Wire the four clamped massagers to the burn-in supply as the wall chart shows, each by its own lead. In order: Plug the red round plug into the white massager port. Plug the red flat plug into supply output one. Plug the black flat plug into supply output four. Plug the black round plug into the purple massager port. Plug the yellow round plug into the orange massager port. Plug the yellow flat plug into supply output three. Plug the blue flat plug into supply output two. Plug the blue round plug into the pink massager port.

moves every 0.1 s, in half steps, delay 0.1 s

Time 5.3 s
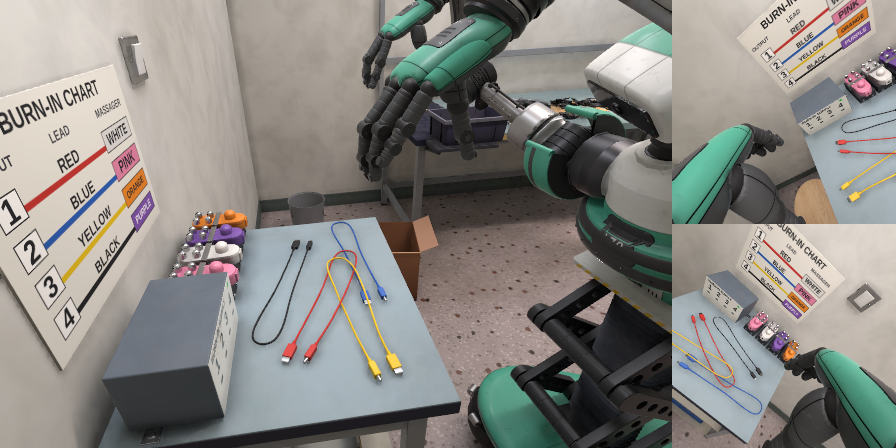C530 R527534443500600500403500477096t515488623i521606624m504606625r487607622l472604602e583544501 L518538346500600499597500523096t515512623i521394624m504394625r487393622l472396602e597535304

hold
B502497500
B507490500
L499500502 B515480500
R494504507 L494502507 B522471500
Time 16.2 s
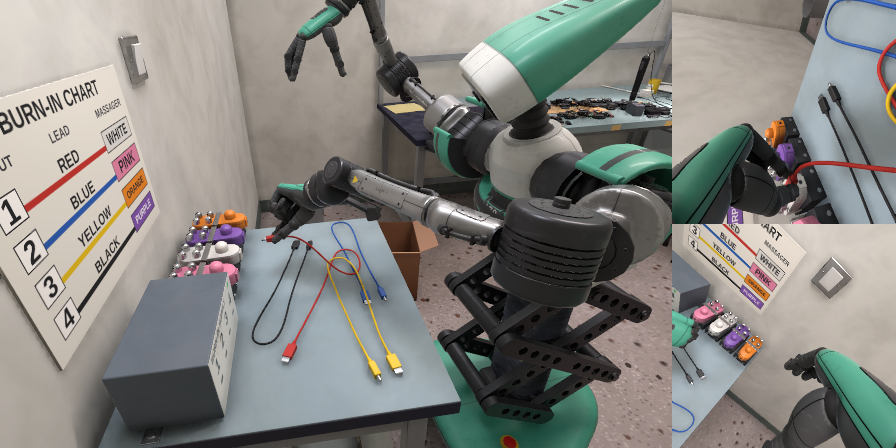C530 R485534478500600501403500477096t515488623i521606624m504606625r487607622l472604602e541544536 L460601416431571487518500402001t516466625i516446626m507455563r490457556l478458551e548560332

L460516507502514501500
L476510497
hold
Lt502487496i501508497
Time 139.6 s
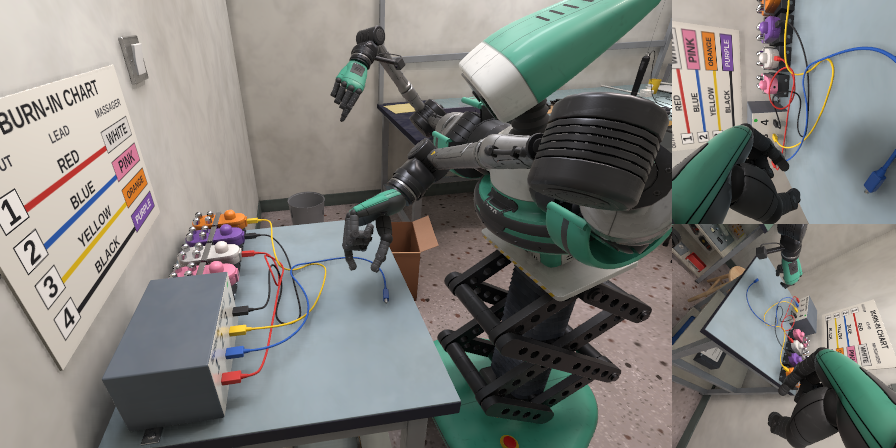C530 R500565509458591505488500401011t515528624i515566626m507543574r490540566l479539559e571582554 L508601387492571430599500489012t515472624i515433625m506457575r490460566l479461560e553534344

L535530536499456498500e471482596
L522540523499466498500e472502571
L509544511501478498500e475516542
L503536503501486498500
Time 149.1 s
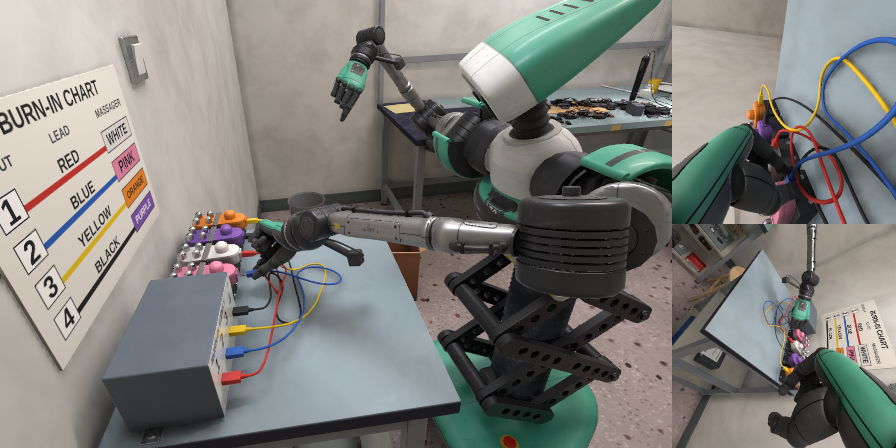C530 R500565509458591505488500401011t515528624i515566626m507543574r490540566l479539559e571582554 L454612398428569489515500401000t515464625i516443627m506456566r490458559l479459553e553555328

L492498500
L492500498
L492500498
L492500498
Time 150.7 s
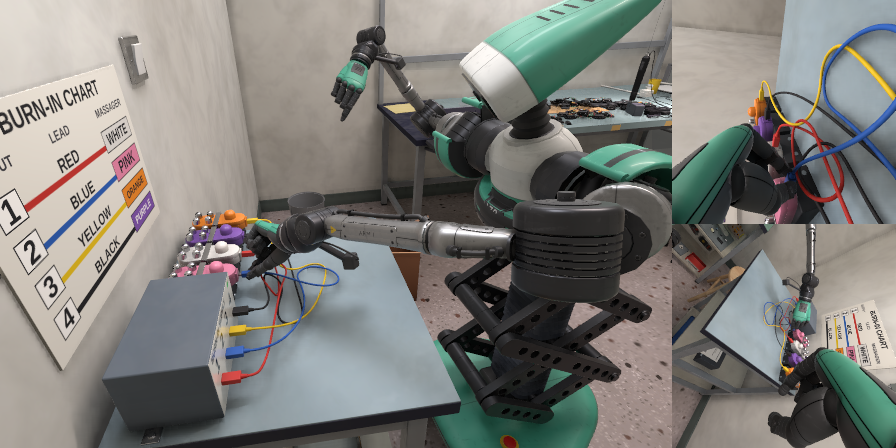C530 R501565509458591505488500401011t515528624i515566626m507543574r490540566l479539559e571582554 L452612397428569490514500401000t514463624i517443627m506455564r490457557l478458552e552558328

hold
hold
L491500495
L489502497t506471487r500500499l500500499
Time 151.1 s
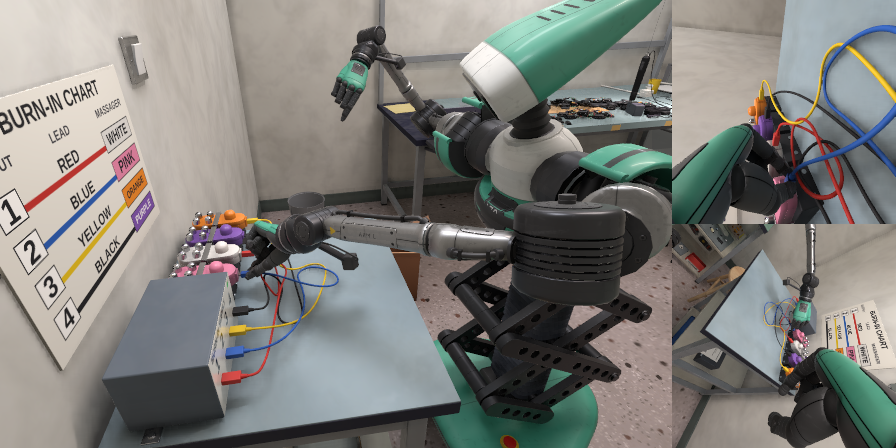C530 R501565509458591505488500401011t515528624i515566626m507543574r490540566l479539559e571582554 L452612397428569490514500401000t514462624i517443627m506455563r490457557l478458552e552558328

L487502494
L486502492
L485500489
L481502488
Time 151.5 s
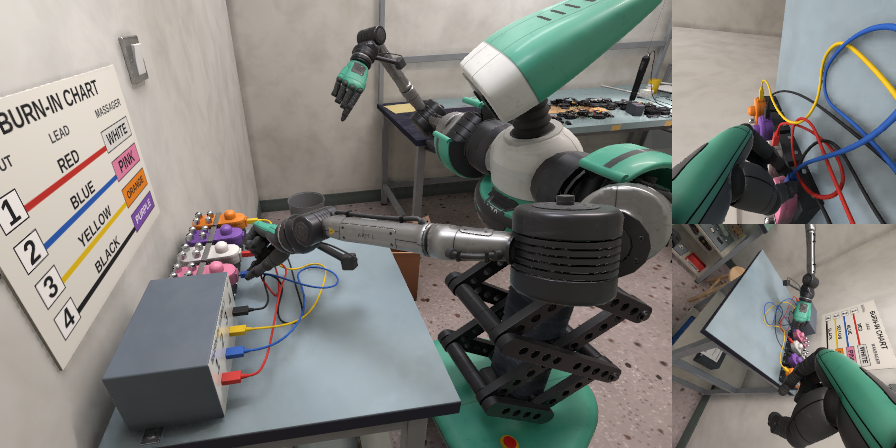C530 R501565509458591505488500401011t515528624i515566626m507543574r490540566l479539559e571582554 L451612397428569490514500401000t515463624i517444627m506455563r490457556l478458551e551559328

L481502488
L481502488t503472487i505534483
L480502490e496498505
L481504492e493496508
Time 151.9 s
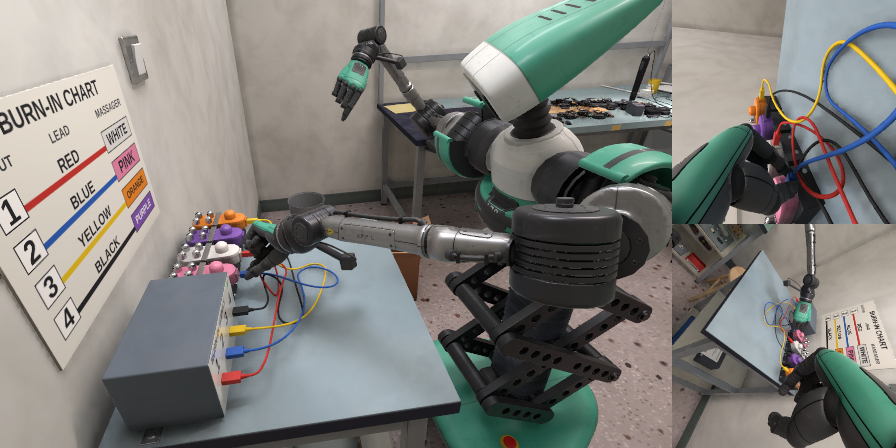C530 R501565509458591505488500401011t515528624i515566626m507543574r490540566l479539559e571582554 L451612397429569490514500401000t515463624i517444627m506455563r490457556l478458551e551559328

L481502494
L480502496
hold
hold
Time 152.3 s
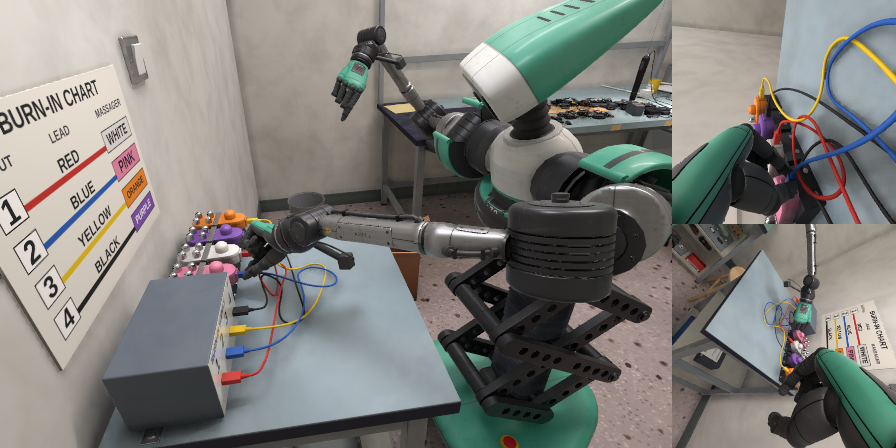C530 R501565509458591505488500401011t515528624i515566626m507543574r490540566l479539559e570582554 L450612397429569490514500401000t515463624i517444627m506455563r490457556l478458551e550558329

L487502494499500502500
L487502494
hold
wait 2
L491500495
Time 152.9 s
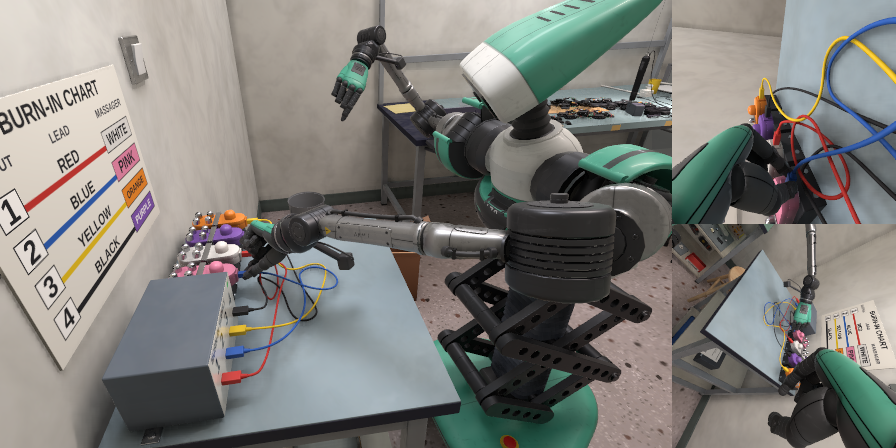C530 R501565509458591505488500401011t515528624i515566626m507543574r490540566l479539559e571582554 L450612397428569490514500401000t515463624i517444627m506455563r490457556l478458551e550559329

L495500496
L499500498
L502500501
L502500501
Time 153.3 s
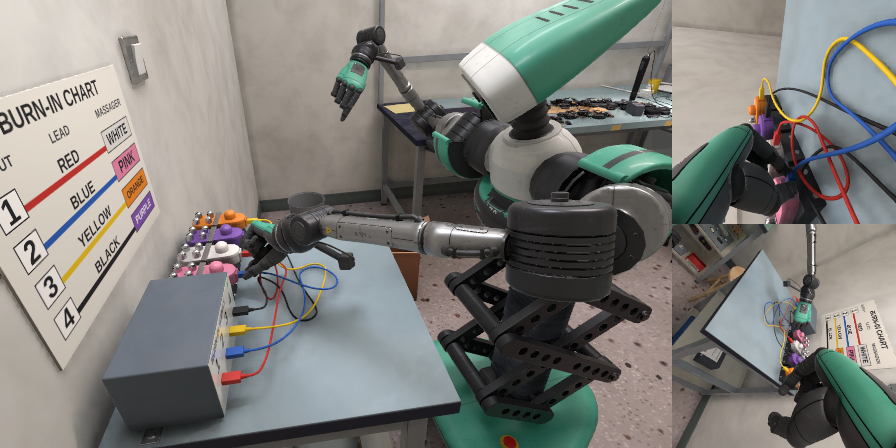C530 R500565509458591505488500401011t515528624i515566626m507543574r490540566l479539559e570582554 L450612397428569490514500401000t515463624i517444627m506455563r490457556l478458551e551558329

hold
Lt503479492i504526489m500499499
Lt502487496i502518493
hold
Lt501493498i502510497
Lt500499500i501500500m500501501
Lt500500499i500499500
Lt500501500i500499500
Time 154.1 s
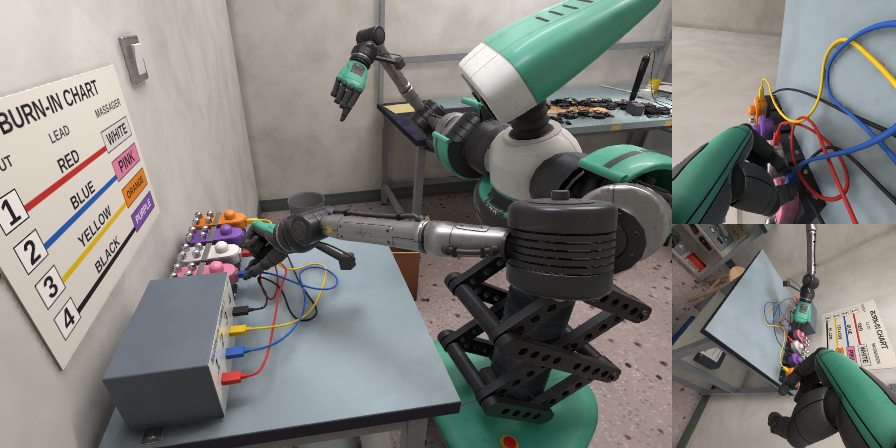C530 R501565509458591505488500401011t515528624i515566626m507543574r490540566l479539559e571582554 L450612397428569490514500401001t514465625i516442627m506455563r490457556l478458551e551557329

Lt500502500i500499500
Lt500502500i500498500
Lt501507500i499490499m500501503r500501504l501501503
Lt501507500m500503504
Lt501504500i499495499m500501506r500502507l501502506
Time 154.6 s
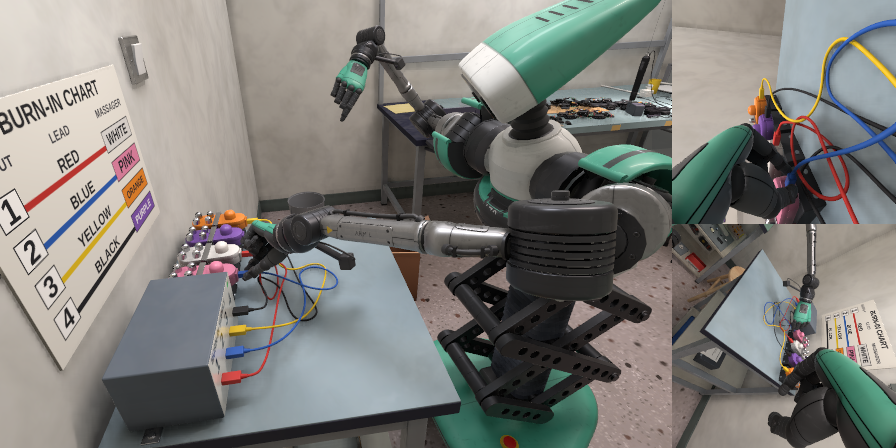C530 R500565509458591505488500401011t515528624i515566626m507543574r490540566l479539559e571582554 L450612397428569490514500401008t514470625i516436627m507456565r490458558l478459552e551558329

Li499500499l500501503
Li500502499m500500503r500499503l500500503
Lm500500502r500500502l500500502
Lm500500502r500500502
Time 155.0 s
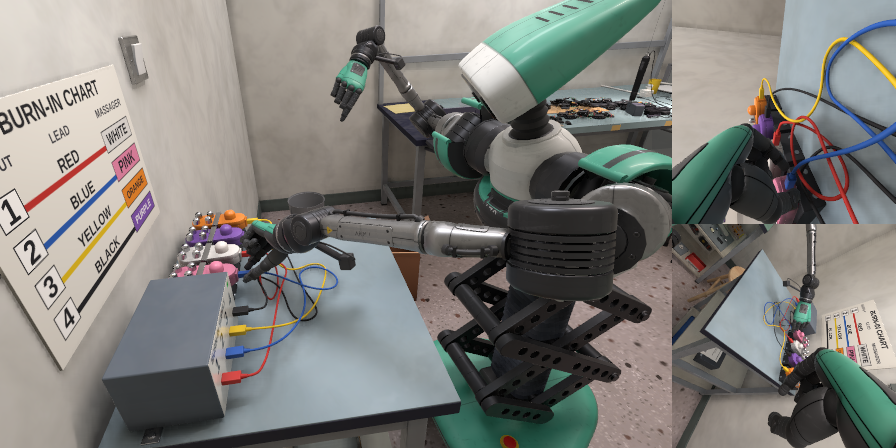C530 R500565509458591505488500401011t515528624i515566626m507543574r490540566l479539559e571582554 L450612397428569490514500401011t515472624i515434625m507457570r490459563l478460557e551558329

L500498500m500500502
L500494500m500500502r500501501l500500501
L502488499m500500502r500501501
L504482499
L506476500m500499501l501501501
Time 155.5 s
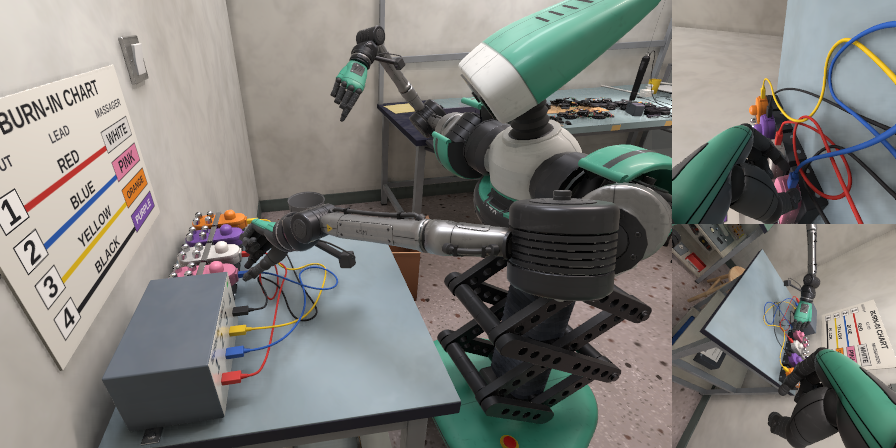C530 R500565509458591505488500401011t515528624i515566626m507543574r490540566l479539559e571582554 L450611397428569490514500401011t515472624i515434625m507458573r490460566l478460559e551557329

L506474502
L506478502
L504486501
hold
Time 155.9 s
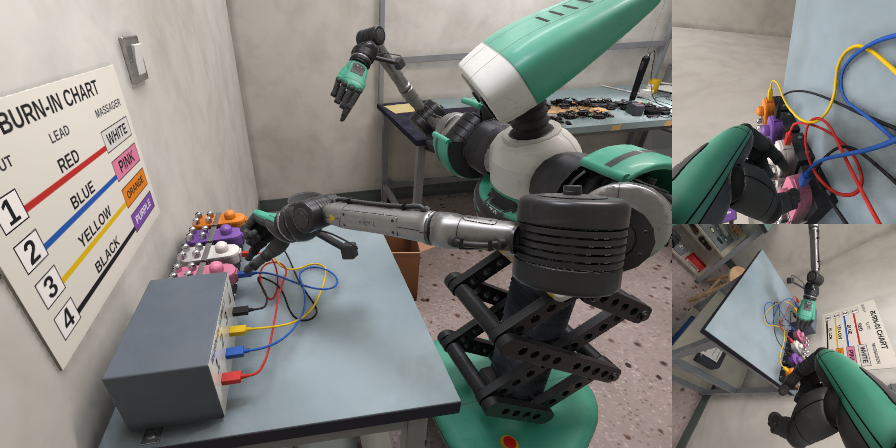C530 R501565509458591505488500401011t515528624i515566626m507543574r490540566l479539559e571582554 L452606397428569490514500401011t515472624i515434625m507457574r490460566l479461560e552556328

hold
hold
L510486501
L520472502e512478495
L534452504e523464492
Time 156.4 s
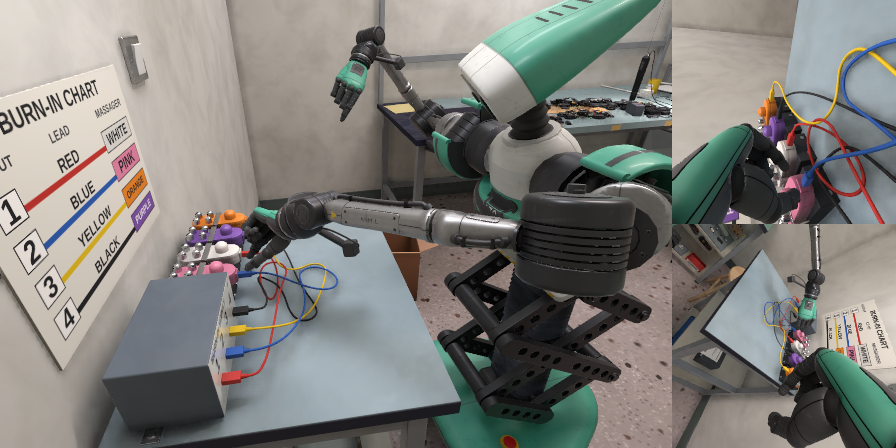C530 R500565509458591505488500401011t515528624i515566626m507543574r490540566l479539559e571582554 L453604398428569490514500401011t515472624i515434625m507457574r490460566l479461560e553555327

L550438507
L569430508
L581428510
L581436510e554462479
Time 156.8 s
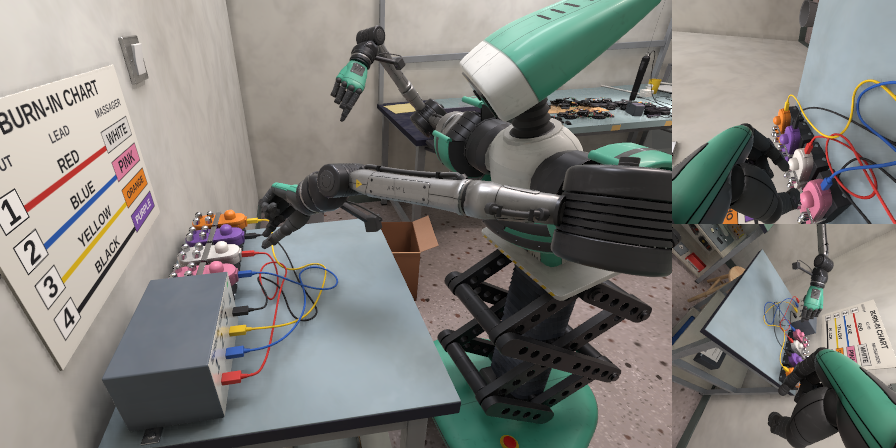C530 R500565509458591505488500401011t515528624i515566626m507543574r490540566l479539559e571582554 L466590399428568490514500401011t515472624i515434625m507457574r490460566l479461560e562546323

L574446510
L558460509
L540470506
L520484502
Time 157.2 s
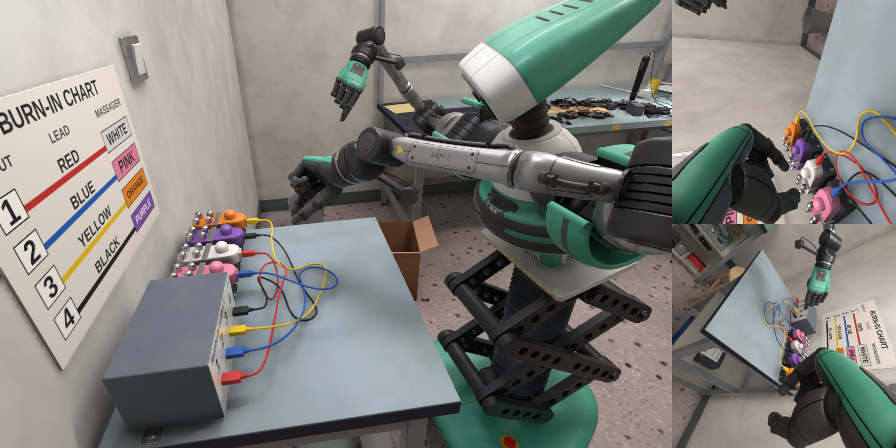C530 R501565509458591505488500401011t515528624i515566626m507543574r490540566l479539559e571582554 L477582401428568489514500401011t515472624i515434625m507457574r490460566l479461560e569542320

hold
hold
L499500502
hold
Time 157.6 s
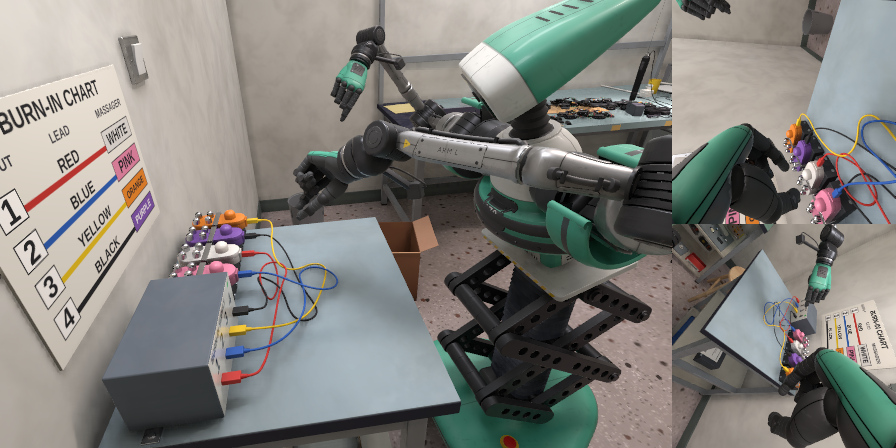C530 R500565509458591505488500401011t515528624i515566626m507543574r490540566l479539559e571582554 L479581401428569489514500401011t515472624i515434625m507457574r490460566l479461560e571541320

hold
hold
hold
hold
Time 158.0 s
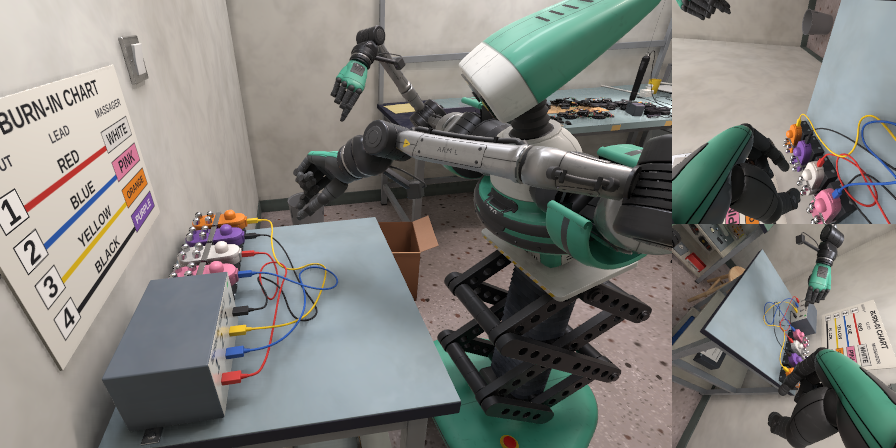C530 R500565509458591505488500401011t515528624i515566626m507543574r490540566l479539559e571582554 L479581401428569489514500401011t515472624i515434625m507457574r490460566l479461560e571541320

hold
hold
hold
hold
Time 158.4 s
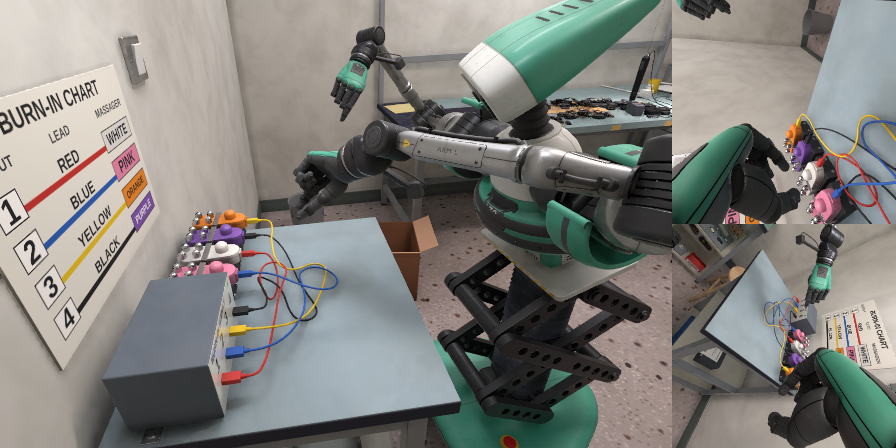C530 R500565509458591505488500401011t515528624i515566626m507543574r490540566l479539559e571582554 L479581401428569489514500401011t515472624i515434625m507457574r490460566l479461560e571541320

done
